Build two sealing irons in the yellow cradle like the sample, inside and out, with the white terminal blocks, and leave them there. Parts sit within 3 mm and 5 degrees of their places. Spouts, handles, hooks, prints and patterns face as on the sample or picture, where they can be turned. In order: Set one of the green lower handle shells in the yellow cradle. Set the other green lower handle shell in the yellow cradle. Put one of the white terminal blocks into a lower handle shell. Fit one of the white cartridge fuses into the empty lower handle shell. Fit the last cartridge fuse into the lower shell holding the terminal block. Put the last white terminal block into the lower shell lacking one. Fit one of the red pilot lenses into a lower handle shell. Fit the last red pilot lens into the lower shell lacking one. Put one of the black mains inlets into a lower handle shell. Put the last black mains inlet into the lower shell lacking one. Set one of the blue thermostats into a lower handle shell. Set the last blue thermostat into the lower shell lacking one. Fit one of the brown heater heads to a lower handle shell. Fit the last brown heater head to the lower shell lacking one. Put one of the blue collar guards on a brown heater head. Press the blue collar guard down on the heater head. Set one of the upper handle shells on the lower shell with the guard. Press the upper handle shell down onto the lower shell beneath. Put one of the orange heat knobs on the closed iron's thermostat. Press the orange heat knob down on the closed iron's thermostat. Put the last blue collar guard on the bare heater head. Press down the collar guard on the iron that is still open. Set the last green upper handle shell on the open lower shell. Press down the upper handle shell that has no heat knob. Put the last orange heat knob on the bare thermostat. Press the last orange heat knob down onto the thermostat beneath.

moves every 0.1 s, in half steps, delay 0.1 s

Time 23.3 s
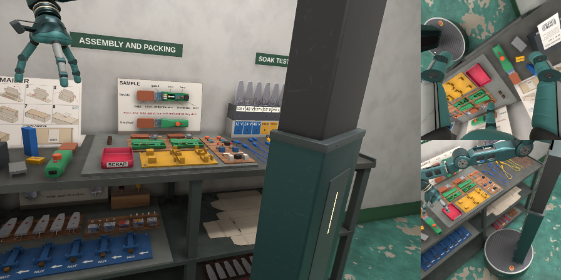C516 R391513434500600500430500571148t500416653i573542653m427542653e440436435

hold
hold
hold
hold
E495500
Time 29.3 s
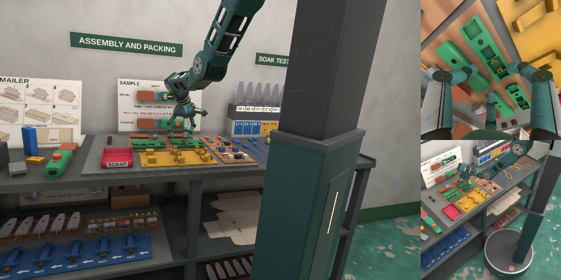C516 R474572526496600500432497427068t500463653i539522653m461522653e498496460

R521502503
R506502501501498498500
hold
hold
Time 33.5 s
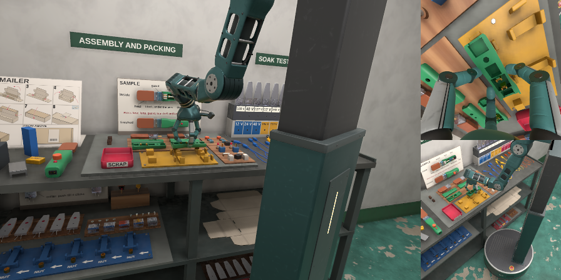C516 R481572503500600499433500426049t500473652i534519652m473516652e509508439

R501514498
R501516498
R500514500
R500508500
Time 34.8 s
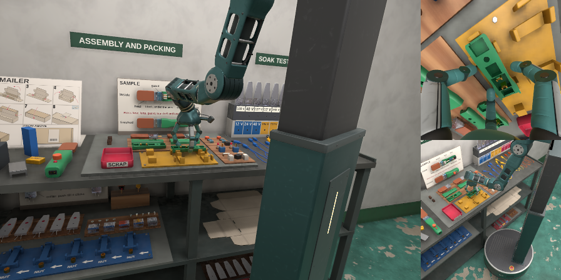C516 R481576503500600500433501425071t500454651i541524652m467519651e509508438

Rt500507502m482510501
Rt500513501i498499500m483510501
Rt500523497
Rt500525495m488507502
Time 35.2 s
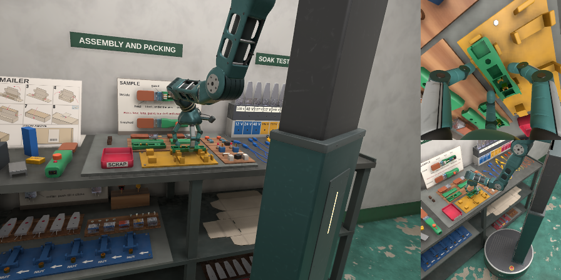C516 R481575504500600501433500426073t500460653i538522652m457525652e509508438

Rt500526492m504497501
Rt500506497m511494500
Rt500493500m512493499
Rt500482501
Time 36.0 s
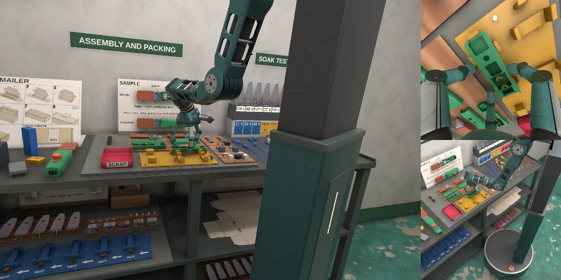C516 R480576504500600500433500426071t500456650i537521652m461523652e509508439

Rt500502500m507496498
Rt500504500m508495498
Rt500504500m508495499
hold
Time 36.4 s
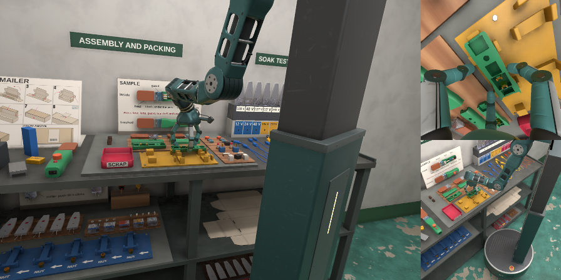C516 R480576504500600500433500426070t500458650i537521652m461522652e509508439

Rm508495500
hold
Rm508496500
hold
Rm507496499
R504498495m506496498
R506486496m505497497
R502472496500498500500m504498497
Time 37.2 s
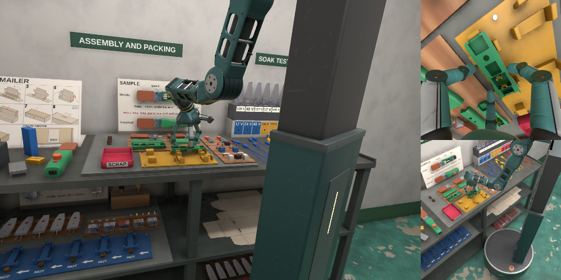C516 R480575504500600501433500426069t500459650i537521652m462522653e509508438

R483460499500484500500m502499497
R462456501500468500500t500499501m498501500
R437464504500452500500t500498501m496502501
R421478506500438500500t500497501m496502502
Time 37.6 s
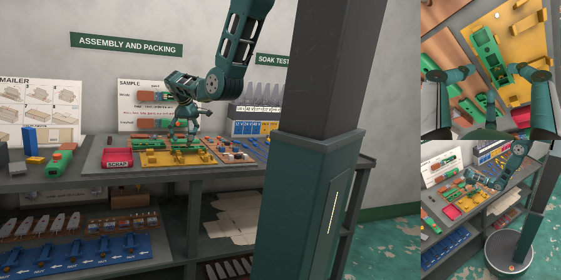C516 R477568503500600500442500419066t500459651i537521652m465520650e508508438

R412490506500432500500t500498501
R412500506500432500500
R410506505500434500500t500499501
R412514504500436500500
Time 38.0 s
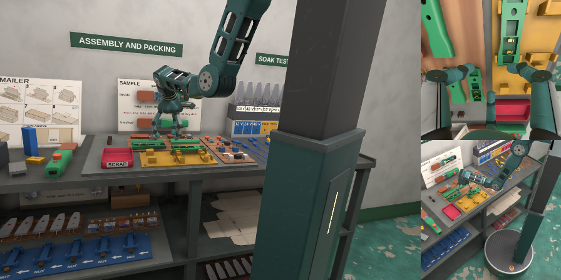C516 R459565505500600500485500401071t500456652i537521652m462522652e503506440

R421522504499442502500
R435530503499454502500
R462532502501472503500
R485528500501488503500
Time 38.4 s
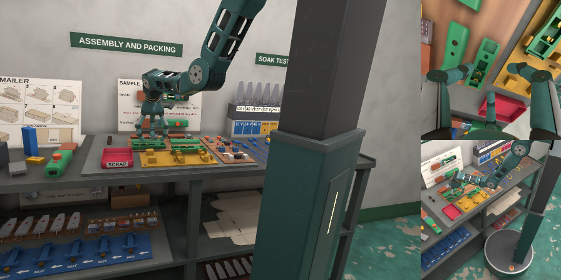C516 R442570505501600500527499404071t500456653i537521652m461522652e495502445

R498516499
R500504500
R500500500500500500500
hold
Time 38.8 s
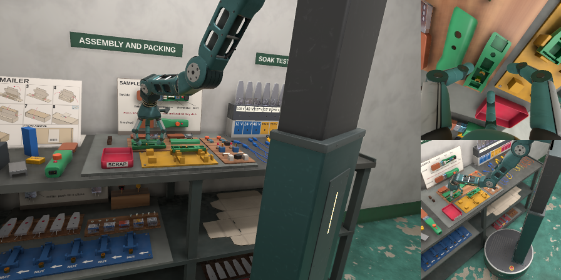C516 R440574505500600500532500405071t500456653i537521652m461522652e494501446

R500500500
Rt500496500i490494500m510494500
Ri489494500
Ri490495500
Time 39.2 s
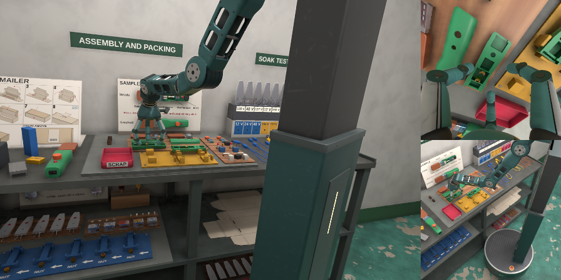C516 R440574505500600500532500405069t500455653i535520652m463521652e494501446

hold
hold
hold
hold
hold
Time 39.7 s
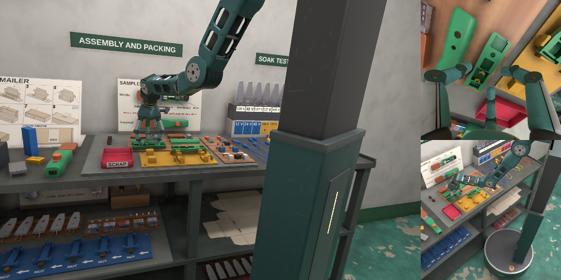C516 R440574505500600500532500405057t500452653i525515652m471516652e494501446

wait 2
R500510500
R500520500
R500524500
R500520500
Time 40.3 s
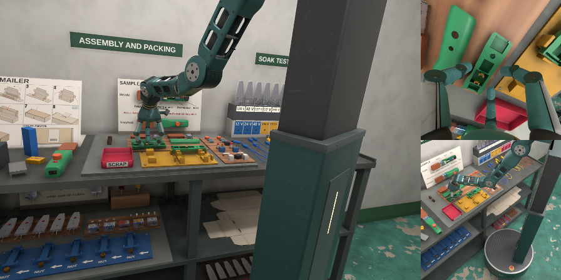C516 R441576505500600500532500405057t500452653i525515652m471516652e494501446

R500514500
hold
hold
hold
Rt500506500i492495500m509495501
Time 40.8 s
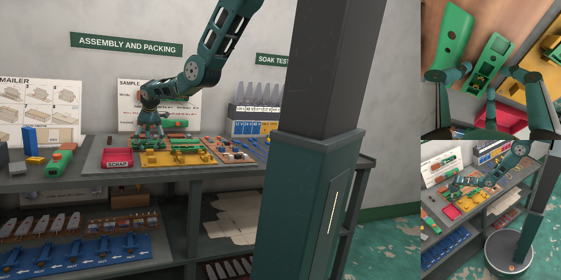C516 R440579505500600500532500405057t500452653i525515652m471516652e493500447

hold
Rm510494500
hold
Rt500502500i496498500
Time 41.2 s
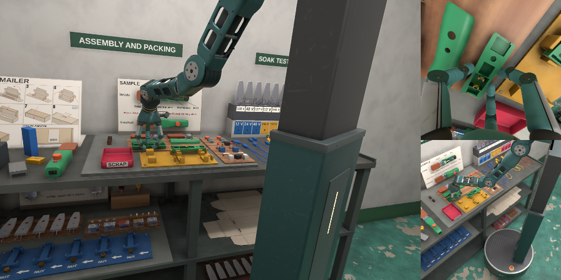C516 R440579505500600500532500405042t500456653i519511653m480511653e493500447

Rt500503500i495497500m504498499
Rt500504499i494496499m505497498
Rt500505499i494496498m503498499
Rt500506499i494497497m501500500
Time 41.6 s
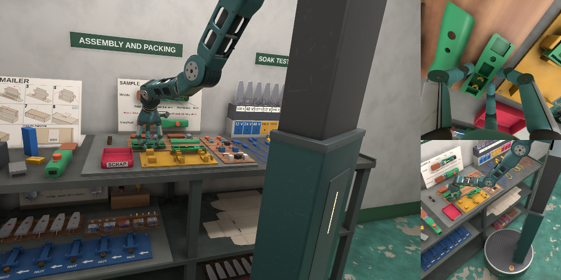C516 R441579505500600500532500405038t500456653i517510653m484509652e493500447

Rt500507498i495497496m499500500
hold
hold
R500486500
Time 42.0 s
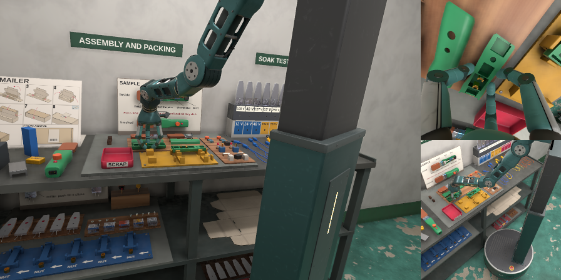C516 R440579505500600500532500405038t500457652i517510652m483510652e493500447

R505472498
R524460487
R547454473500498500500
R571458460500496500500
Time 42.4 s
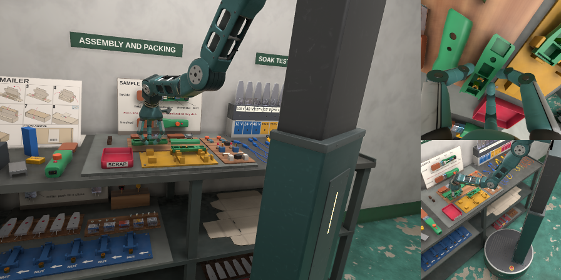C516 R444573504500600500532500405038t500457652i517510652m483510652e496503444

R585466453500494500500
R588476450
R588480450498496499500
R589488448
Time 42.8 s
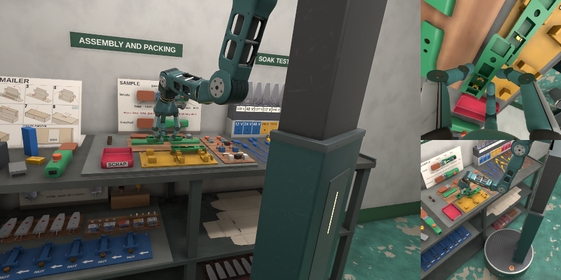C516 R464565492500600500536500407038t500457652i517510652m483510652e515511428

R589492448
R589498448
R586506451500502500500
R572516458500504500500
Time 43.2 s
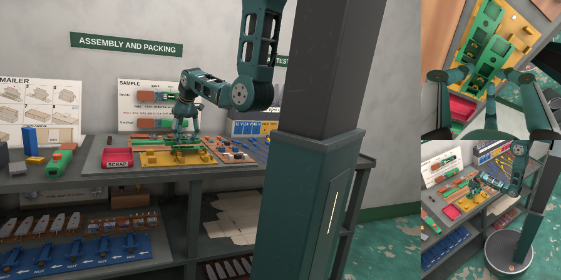C516 R480565483500600500536500407038t500457652i517510652m483510652e526511416

R556524468
R530528483499502497500
R511526496
R500516500
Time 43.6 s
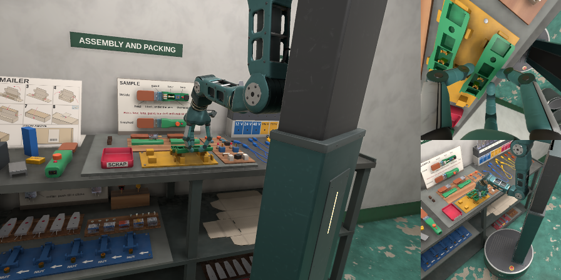C516 R490570477500600500534499406038t500457652i517510652m483510652e533510406

hold
hold
hold
R500504500498500504500
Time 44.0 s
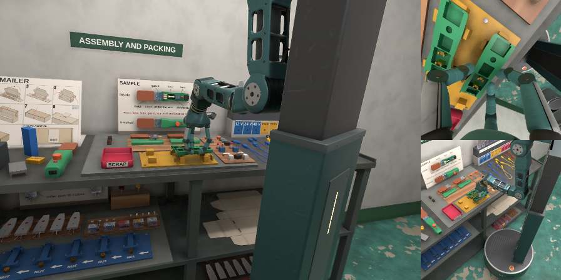C516 R490571477501600499534499406038t500457652i517510652m483510652e533510406

R501510503499502506500
R501514503
R500514500
R500514500
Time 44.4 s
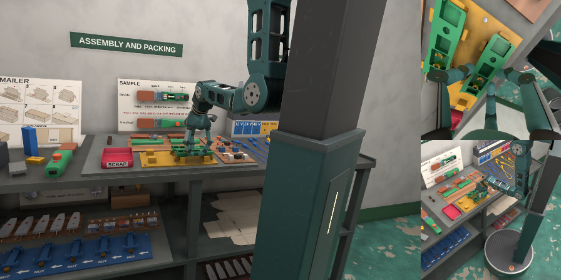C516 R490573477498600499533500406038t500457652i517510652m483510652e532510405

R500514500
R500508500
hold
R500500500
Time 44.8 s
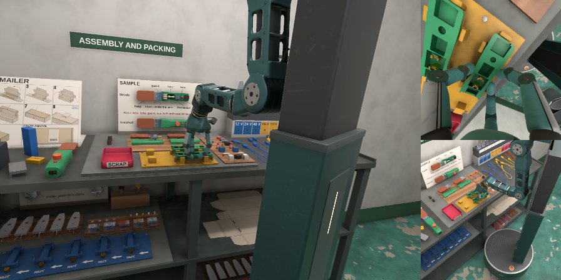C516 R490575477498600499533500406038t500457652i517510652m483510652e532510406

hold
Rt500497500i508504500m490506500
Rt500496500i508505499m492504498
Rt500495500i508504498m492504498
R500500500t500498500i506503500m495503500
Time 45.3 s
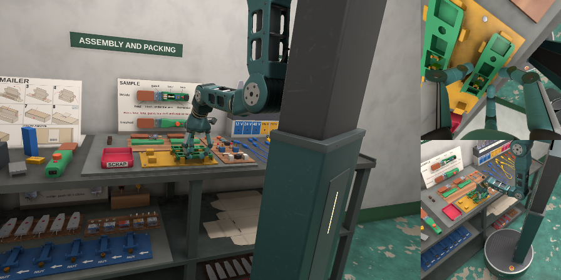C516 R490575477498600499533500406050t500454652i522513651m476514651e532510406

Ri501501501m498501501
Rt500501501m500500502
Ri498499501
Rt500501500
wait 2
R500488500
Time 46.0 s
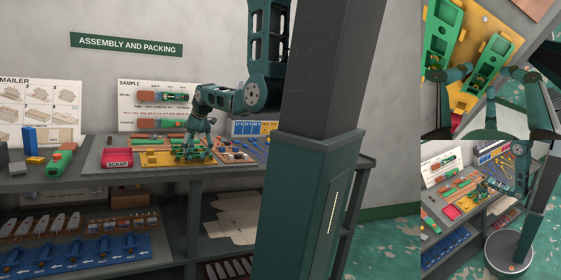C516 R490575477498600499533500406053t500454652i524514652m474515653e532510406

R500478500
R500474500
R500478500
R500488500
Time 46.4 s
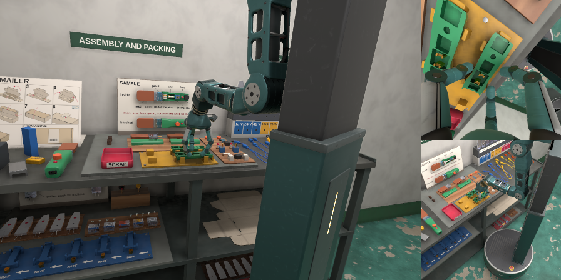C516 R490572477498600499533500406053t500454652i524514652m474515653e532510405

R500496500
hold
hold
R513496506500506500500t500503500m502499500
R532490512500514500500t500508500
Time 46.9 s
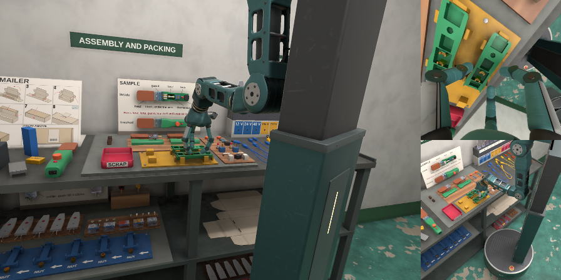C516 R490570477498600499533500406053t500454652i524514652m474515653e532510405

R560488523498528499500t500512500
R584488533499540497500t500512500
R597492542502546496500
R600498541502546496500t500505498i491495497m510494496
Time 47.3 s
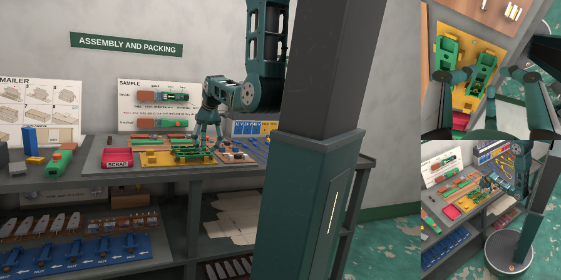C516 R504568483498600499511499401042t500467652i524514652m476514653e529510404

R593508538502542496500t500501500i500500501m499500500
R582516533502536496500t500502499i498499499m502499499
R552522521499522497500t500510498i490494496m509495496
R524524511501510498500t500502501i503502501m497502501
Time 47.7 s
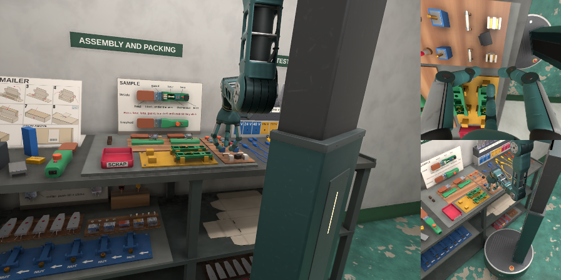C516 R521569490499600500485500401036t500470652i521512652m479512651e525511406

R507516503t500503500i497499499m503498499
Rt500496502i508505503m492504503
Rt500498501
hold
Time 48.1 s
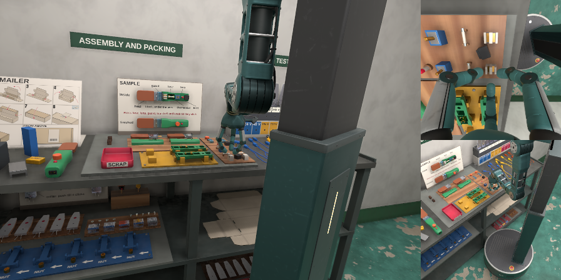C516 R524573491500600500480500402030t500474652i519511651m481511651e525511407

Ri502501500
hold
hold
hold
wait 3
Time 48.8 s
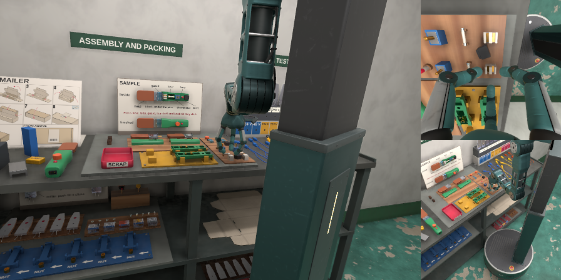C516 R524573491500600500481500402039t500472653i524514652m476514653e525511407

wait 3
R500510500
R500520500
R500524500
R500520500
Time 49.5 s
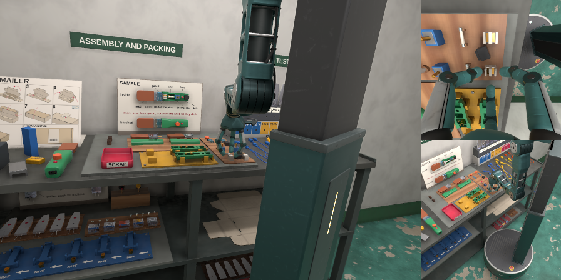C516 R524575491500600500481500402039t500472653i524514652m476514653e525511408

R499512502
hold
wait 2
Rt500508500i493496500m508496501
hold
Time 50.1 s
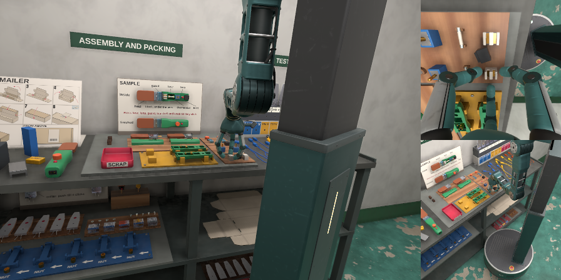C516 R524577491500600500481500402039t500472653i524514652m476514653e525511408

Rm508495501
Rt500503500i496498500m510494499
Rt500504499i494497499
Rt500506499i493496499
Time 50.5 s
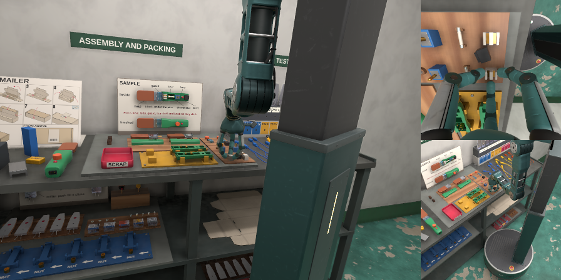C516 R524577491500600500481500402022t500479653i519511653m487507654e525511408

Rt500507497i491495497
Ri490494496m502499499
Rt500508496i489494495m503498499
hold
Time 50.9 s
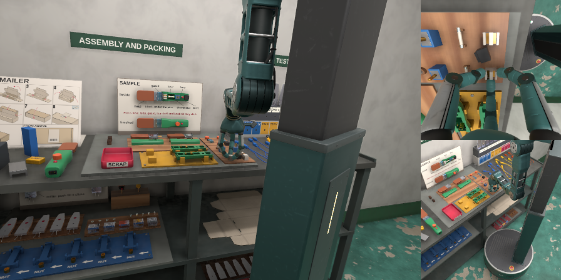C516 R524577491500600500481500402019t500480653i518511654m490506653e525511408

hold
R498488499
R493472497
R469458490
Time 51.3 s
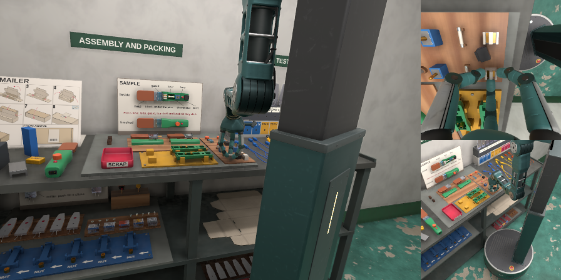C516 R523575491500600500481500402019t500480653i518510654m490506653e525511407

R439452484
R417456476
R403464472
R397474471498498499500
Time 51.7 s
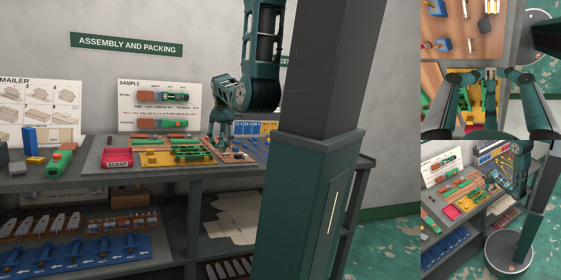C516 R508566486500600501481501402019t500480653i518510654m490506653e529511407

R394478472
R395486470500500500500
R398496469
R410510475
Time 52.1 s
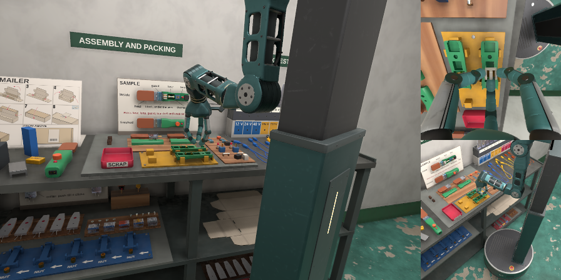C516 R486563480501600501481502402019t500480653i518510654m490506653e528511415

R429520481
R459526488
R485524495
R498516499
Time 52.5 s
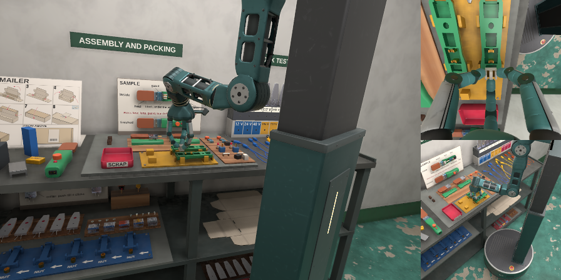C516 R476567477501600501481501402019t500480653i518510654m490506653e524511419

hold
hold
hold
R500504500498502499500
